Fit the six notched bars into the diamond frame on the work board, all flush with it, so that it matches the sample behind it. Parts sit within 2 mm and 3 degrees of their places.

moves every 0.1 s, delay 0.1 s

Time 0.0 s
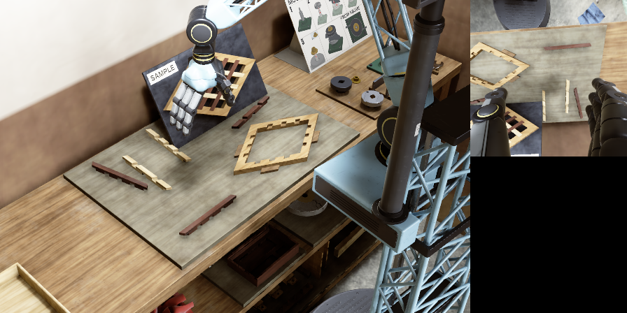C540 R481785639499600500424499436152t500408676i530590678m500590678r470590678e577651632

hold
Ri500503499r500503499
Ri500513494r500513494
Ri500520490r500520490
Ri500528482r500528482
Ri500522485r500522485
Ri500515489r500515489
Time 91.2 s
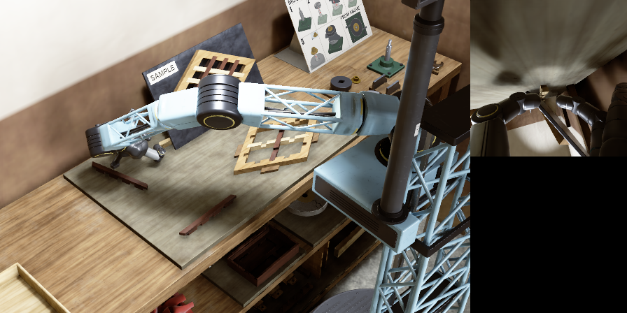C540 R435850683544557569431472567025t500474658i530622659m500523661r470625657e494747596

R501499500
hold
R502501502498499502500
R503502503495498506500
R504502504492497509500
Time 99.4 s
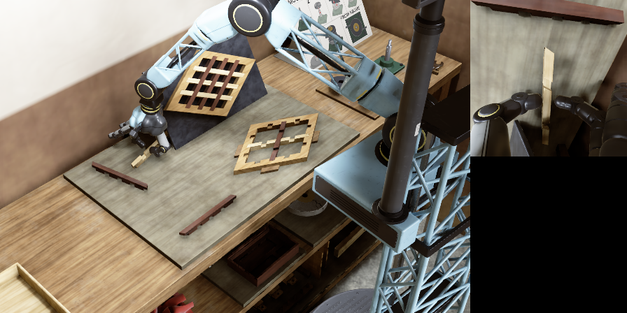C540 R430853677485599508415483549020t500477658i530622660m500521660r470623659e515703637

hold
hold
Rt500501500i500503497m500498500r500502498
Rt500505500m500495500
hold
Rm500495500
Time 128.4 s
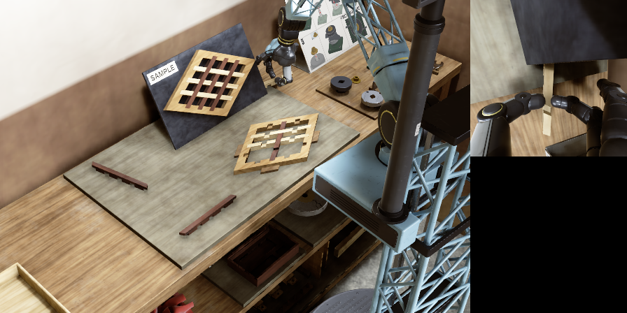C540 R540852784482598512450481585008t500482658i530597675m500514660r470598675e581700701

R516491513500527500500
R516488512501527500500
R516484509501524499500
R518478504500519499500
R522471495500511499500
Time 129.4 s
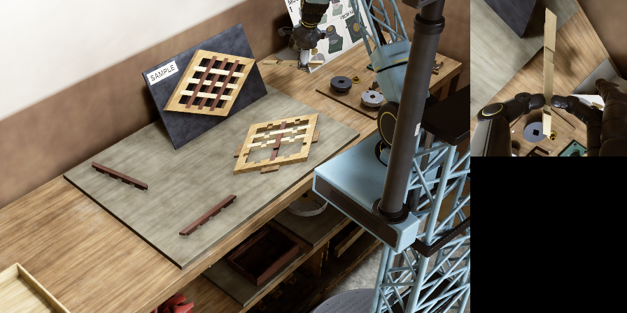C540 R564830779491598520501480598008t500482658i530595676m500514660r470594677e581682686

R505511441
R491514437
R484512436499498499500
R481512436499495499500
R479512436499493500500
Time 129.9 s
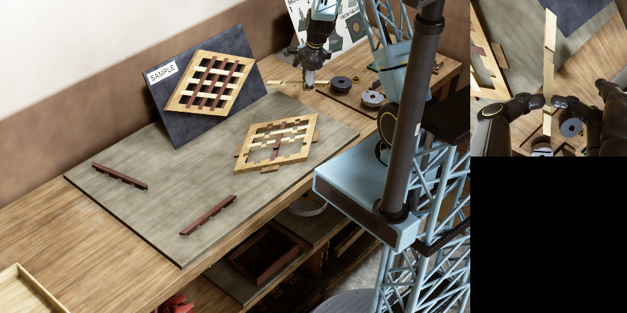C540 R563835748491598520499480598008t500482658i530595676m500514660r470594677e584670675

R479512437499492500500
R479511437499492500500
R479511437499492500500
R480512438499492500500
R480511438498491500500
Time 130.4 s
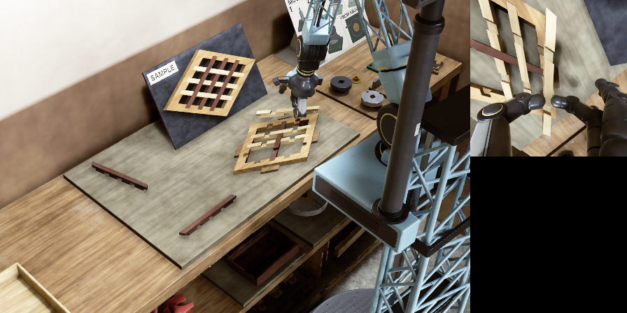C540 R552841716488598518485480597008t500482658i530595676m500514660r470594677e580665666

R480511439498492500500
R481510443499493500500
R484509452499495500500
R488506465499497501500
R493504478
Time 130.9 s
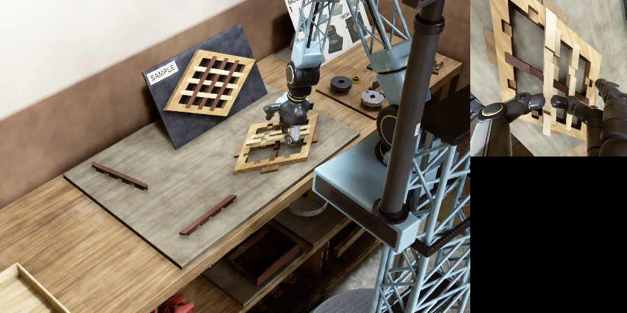C540 R543846687487598516474481595008t500482658i530595676m500514660r470594677e573665660

R496502487499499500500
R497501494
hold
hold
R501500500
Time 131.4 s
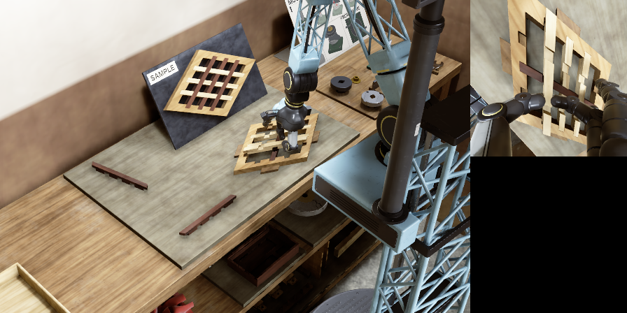C540 R541847682486598515473482595008t500482658i530595676m500514660r470594677e570665659

hold
R500500499500500501500
R499501500
R499503500499500501500
R499505499
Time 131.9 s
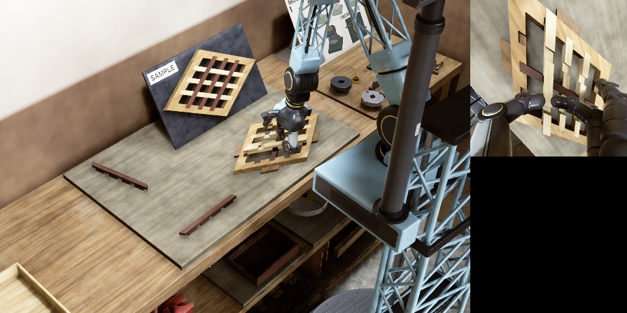C540 R541847682485598515473482595008t500482658i530595676m500514660r470594677e571666660

R500506499
R501505501
R500504501
R500503500
R500503499
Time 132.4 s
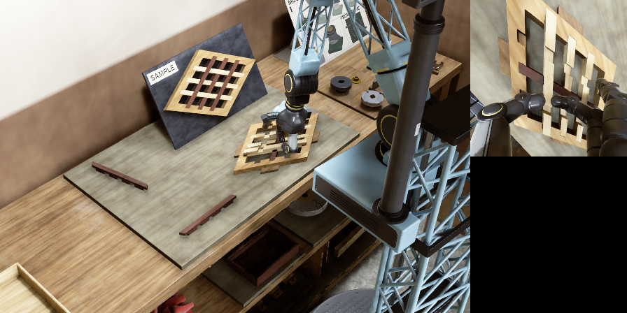C540 R541850682485598514473483595008t500482658i530595676m500514660r470594677e571668664

R501503501
hold
R502501500
R501501498
R500502499
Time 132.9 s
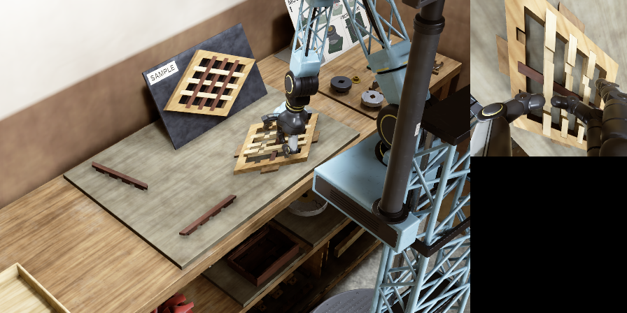C540 R542851682485598514473482595008t500482658i530595676m500514660r470594677e571669665

R499502500
R500502500
hold
hold
hold
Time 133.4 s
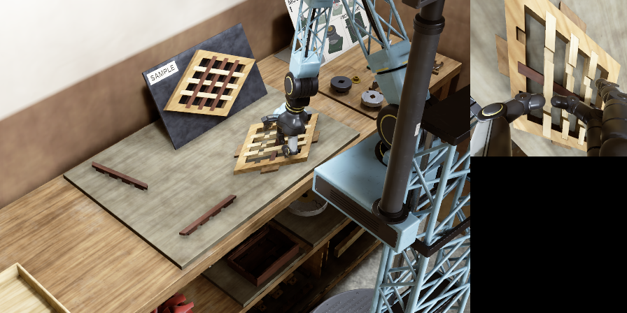C540 R542852682485598514473482595008t500482658i530595676m500514660r470594677e570670666

hold
R500501500
R499502500
hold
R499501499
R500501499
hold
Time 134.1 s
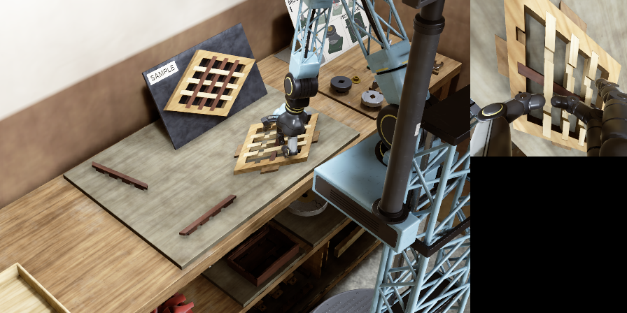C540 R541852682485598514473482595008t500482658i530595676m500514660r470595676e570670666

R501501500
R501501501
R501502501
hold
R500501500
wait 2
R500501500500500500500t500503498m500494497
Rt500499500m500499500r500499500
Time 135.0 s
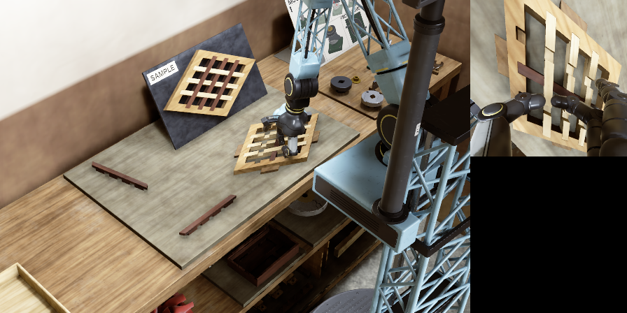C540 R541852682485598514473482595008t500482658i530595676m500514660r470595676e570670666

Rm500501500r500499500
Rr500501500
Rt500498500m500502500r500500501
Rt500497500m500502500
Rt500495501m500503500
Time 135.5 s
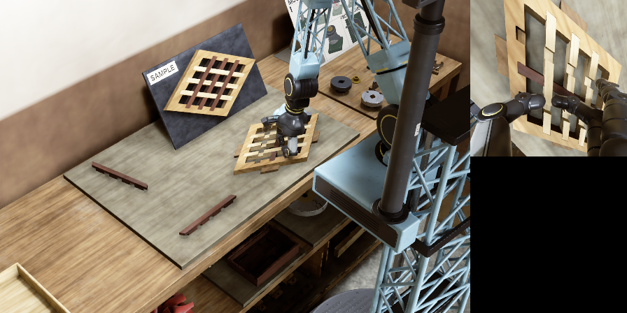C540 R541852682485598515473482595010t500482657i530595676m500515660r470597676e569670666

Rt500495501r500500499
Rt500495501r500501499
Rr500500499
R501497500t500493501i500502499m500503500
R501489499i500515492r500511493
R495480493i500517491r500517490
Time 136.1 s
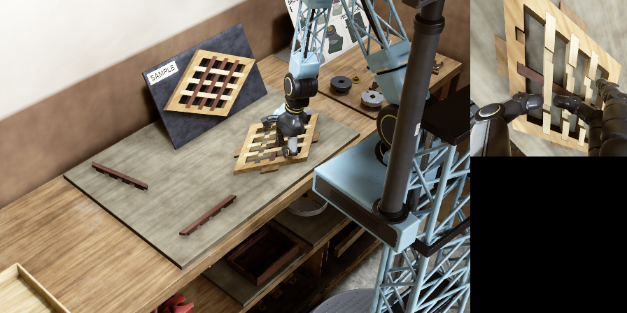C540 R541852682485598514473482595017t500478657i530595676m500518660r470596675e570670666

R486473483500499500500t500501500i500516490r500517490
R479476474500497500500t500503500i500516489r500518488
R476485470500495499500i500513490r500513491
R476493470500494498500i500510492r500509493
R474496470501494499500
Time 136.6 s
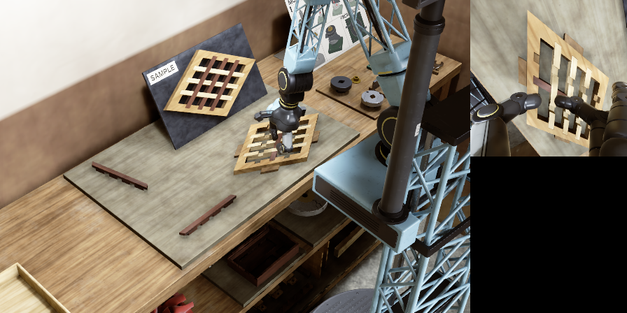C540 R535842673485598514469482594021t500476658i530621661m500520660r470621660e567661649

R474498468501493499500i500505496r500501499
R476499469500493499500r500503497
R475500470500493498500i500504496
R475500470500493498500i500501499
R475500468501492499500
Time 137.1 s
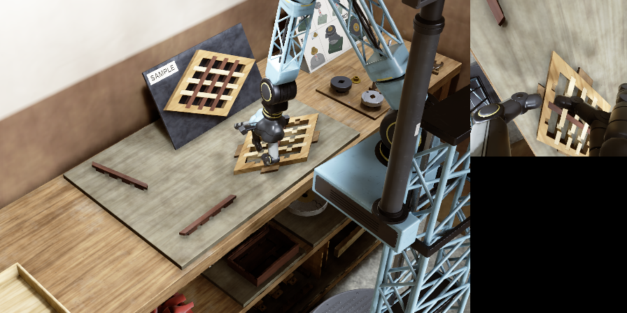C540 R522841657486598513458482589020t500477658i530625657m500520660r470623659e556661631

R476499469501492499500
R476500470501493499500
R475500468501493499500
R474500467501492499500
R472499465501492499500e490505465
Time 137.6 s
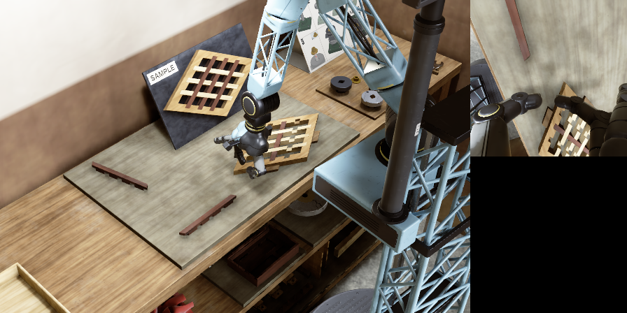C540 R510841642486598513448482583020t500477658i530625657m500520660r470622659e547662612

R469500461501491499500e491506466
R463500456501489498500e491507463
R461500451501489498500
R462500453501490499500
R465501456501492499500
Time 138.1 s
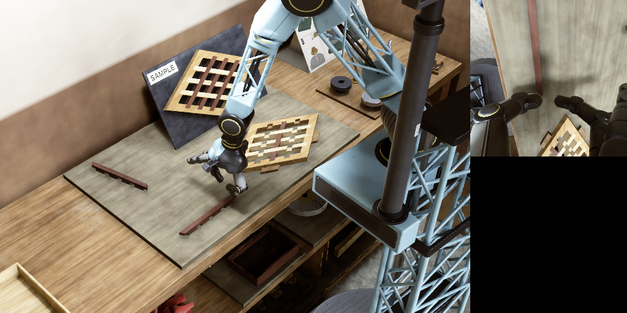C540 R492841619487598512433483572020t500477658i530625657m500520660r470622659e542666593

R469503461
R477506471500498500500
R486507483
R494505494
hold
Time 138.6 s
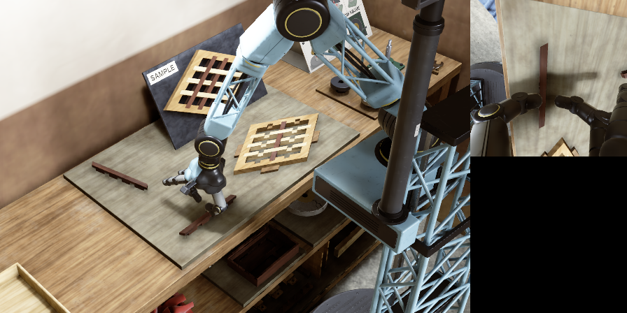C540 R479843602488599512427483566020t500477658i530625657m500520660r470622659e538671578

hold
R501500500
R501501500
R502507499
R503513498
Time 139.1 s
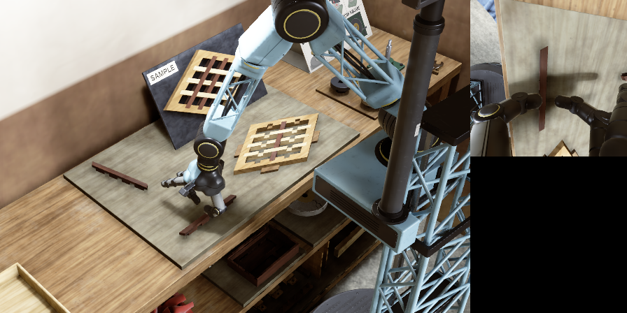C540 R478844601487599512427483566020t500477658i530625657m500520660r470622659e537672578

R503520498
R502522498500501501500
R501518500
R500510500
R500504500
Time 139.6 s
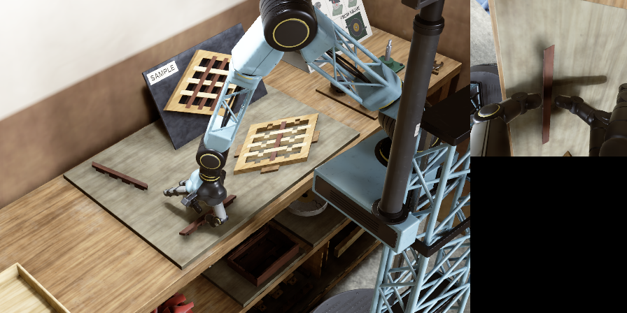C540 R479853601487598512428482567020t500477658i530625657m500520660r470622659e531677578

hold
hold
Rt500502500m500498500r500502498
Rt500505500m500495500
Rm500495500
Rt500505500m500495500
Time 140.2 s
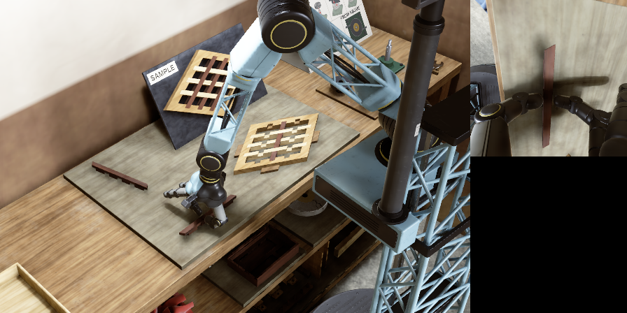C540 R479854600487598512428482567017t500478658i530625657m500519660r470622660e530678578

Rt500504500m500494500
Rt500504500m500495500
Rt500501500m500498500
Rt500501498i500498501m500496497
Rt500503497i500494505m500492495r500499501
Rt500505496i500493506m500490493r500495504
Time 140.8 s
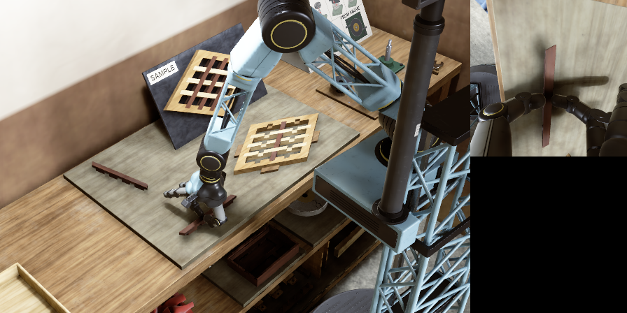C540 R479854600487598512428482567008t500483659i530625657m500514662r470621660e530678578

Ri500492506m500490494r500492507
Rt500507496i500492506m500489494r500491507
Ri500492506r500492506
Ri500492505
Ri500492505r500496502
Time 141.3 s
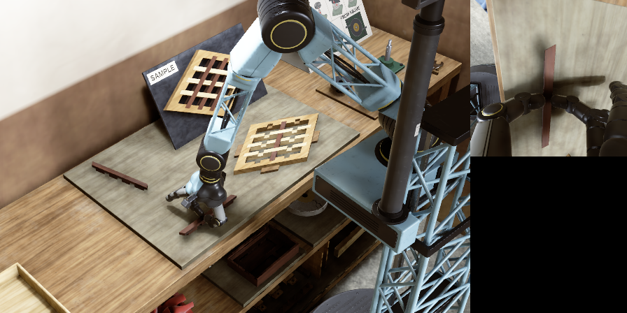C540 R479854600487598512428482567008t500482658i530613666m500513660r470612668e530678578

R500498500i500492505
R501491500i500492505
R502482502i500492505r500495503
R508473513500499500500i500493504r500492504
R515470527500497500500
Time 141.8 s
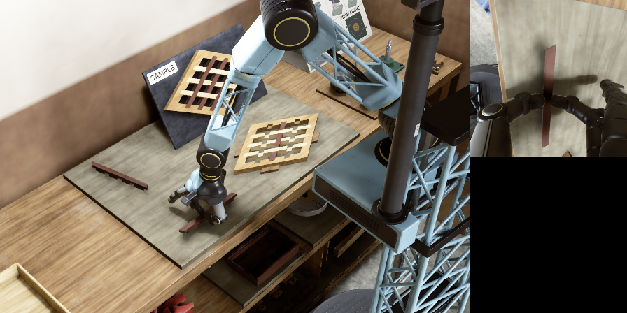C540 R479851601486598512428482567008t500482658i530603673m500513660r470607670e533676578

R522477541500495499500e519477533
R527486549499492499500r500495502e514483540
R527495548499491499500e509489542
R525498546500491499500e508492543
R524499543500491499500e508494542
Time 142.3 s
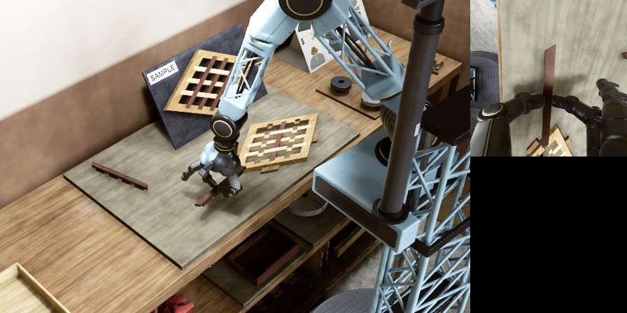C540 R490840620486599510421483559008t500482658i530597676m500513660r470597675e542666595

R522499541499491499500e509495542
R523500541499491499500e511497541
R524500542500492499500e512497541
R524500542500491499500e513498540
R523499543499491499500e514498538
